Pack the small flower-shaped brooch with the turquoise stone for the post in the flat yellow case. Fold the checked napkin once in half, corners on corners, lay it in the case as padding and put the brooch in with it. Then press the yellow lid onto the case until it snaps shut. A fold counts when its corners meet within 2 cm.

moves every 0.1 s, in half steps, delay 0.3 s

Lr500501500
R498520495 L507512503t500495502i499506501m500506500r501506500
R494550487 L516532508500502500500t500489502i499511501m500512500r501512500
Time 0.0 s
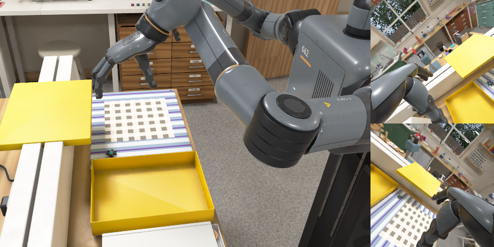C536 R483623538499600500402499481096t517487622i529606624m506607625r482607621e575625579 L470609439499600500598501519096t517513622i529394623m506393625r482393621e538583366

R492574482 L520546510500504500500i499511501m500512500r501512500
R490592477 L522552511500504500500t500489500i499512500m500512500r501512500
R489598474 L523552511500504500500t500490500i499512500m500512500r501512500
R489600474 L525552514501504498500t500490500i499511500m500512500r501512500
R490602477499502502500 L525552514501504498500t500489500i499511500m500512500r501512500
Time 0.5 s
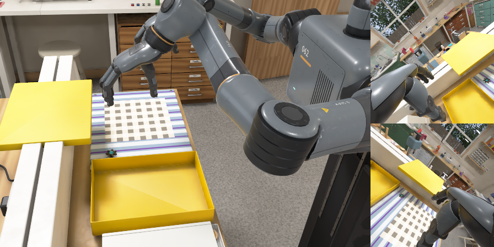C536 R482638535500600500402500481096t517487622i529606623m506607625r482607621e578629577 L474618441499600499599501517077t517501624i528407625m506407625r483407621e539587364

R490602477 L523552513500504500500t500490500i499511500m500512500r501512500
R489600474 L523552511500504500500t500491500i500505500m500505500r500505500e502518494
R489600474501500503500 L523550511500504500500t500492500i500505500m500505500r500504500
R490588477 L523552511500504500500t500491499i499507499m500504499
R492570482 L525552514501506498500t500500499i500502500m500502500
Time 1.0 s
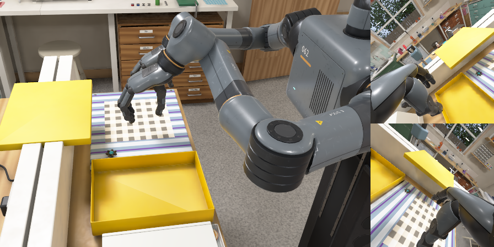C536 R478669527499600500402499482096t517487622i529606623m506607625r482607621e581636574 L481634445500600499599501512043t517484624i526424625m506424625r485425621e539594363

R495542490 L523548513t500498500i500502500m500501500
R499516497 L522544511500504500500t500501500i500498500
L514530508
L506512502
hold
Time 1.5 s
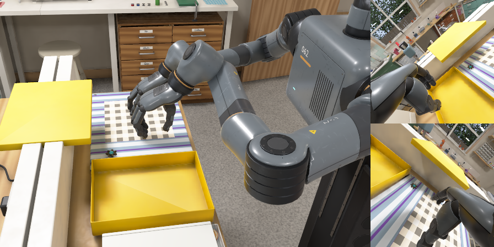C536 R476682524498600500402498482096t517487622i529606623m506607625r482607621e581642570 L487647449500600499600500508036t517480623i526428625m506427624r485426621e539601363

hold
R501528496
R501558492
R501570492
R501570492
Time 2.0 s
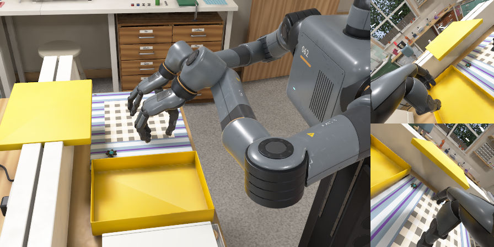C536 R477686523499600500402499482096t517487622i529606623m506607625r482607621e581643570 L487648449500600500600500508036t517480623i526427624m506427624r485426621e539601363

R502566494
R502556494
R503532497
hold
hold
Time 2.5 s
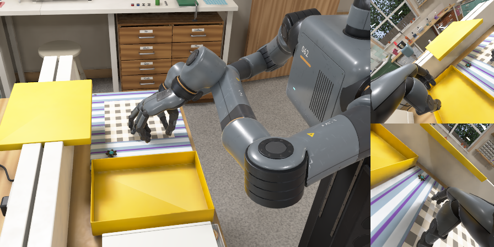C536 R476703521498600500402498482096t517487622i529606623m506607624r482607621e583649564 L487648449500600500600500508036t517480623i526427624m506427624r485426621e539601363

R500504500
hold
hold
hold
R502506501
Rm500499501
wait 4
R502506501498500499500
R508504497
R518504492
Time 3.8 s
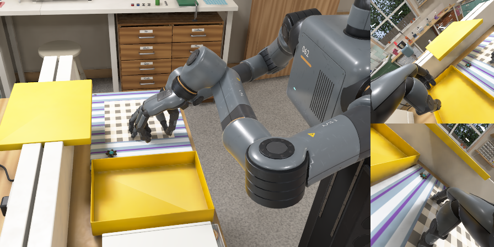C536 R477703521497600500402497482096t517487622i529606623m506607625r482607621e583650564 L488648449500600500600500508036t517480623i526427624m506427624r485426621e539601363

R524506488
R527506485t501501500m500498500
R530504484
R529506486
R529506488
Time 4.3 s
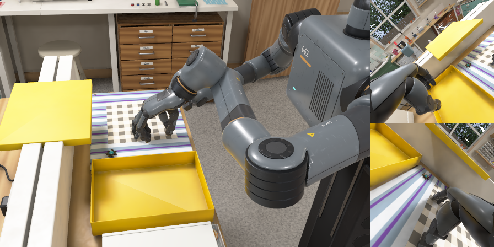C536 R482703518497600499402497482096t516487622i529606623m506607625r482607621e587650564 L488648449500600500600500508036t517480623i526427624m506427624r485426621e539601363

R529506486
R527506485
R527506487t502500500
R521506491
hold
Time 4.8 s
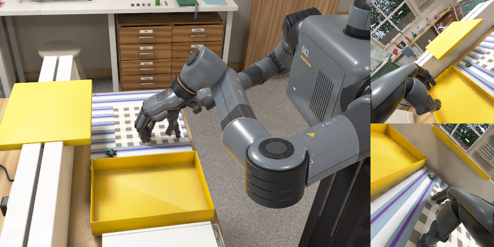C536 R489703515497600499402497482096t517488622i529606623m506607624r482607621e592651563 L488648449500600500600500508036t517480623i526427624m506427624r485426621e539601363

R505506498
Rm500497501
Rt501501500 L500500500
hold
Rt501502500
Rt501503501
Rt501503501
hold
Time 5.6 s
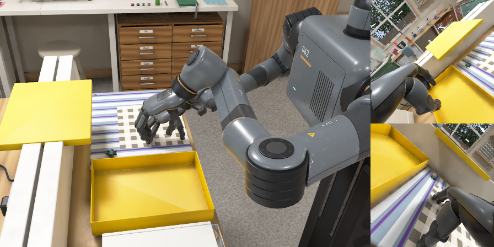C536 R490703514497600499402497482096t517488621i529606623m506608625r482607621e595651562 L488648449500600500600500508036t517480623i526427624m506427624r485426621e539601363

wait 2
Rt500503500
hold
Rm500496500
Rt500502501
hold
Rm500498501
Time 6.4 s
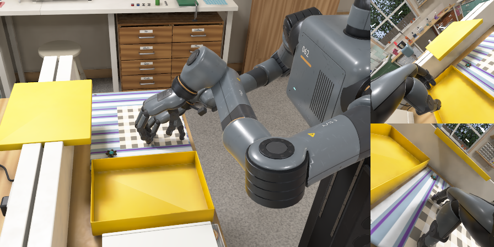C536 R490703514497600499402497482096t518491622i529606623m506606624r482607621e595651562 L488648449500600500600500508036t517480623i526427624m506427624r485426621e539601363

hold
Rt500501500m500499501
hold
Rm500500501
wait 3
Rm500501500
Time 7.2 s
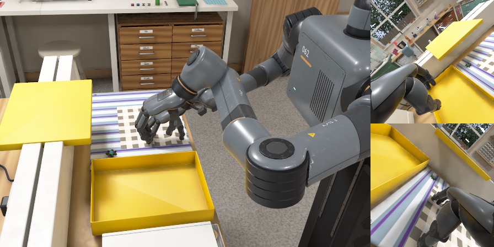C536 R491703513497600499402497482096t517491622i529606623m506606625r482607621e595651562 L488648449500600500600500508036t517480623i526427624m506427624r485426621e539601363

hold
Rm500501499
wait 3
Rt501501500
hold
hold
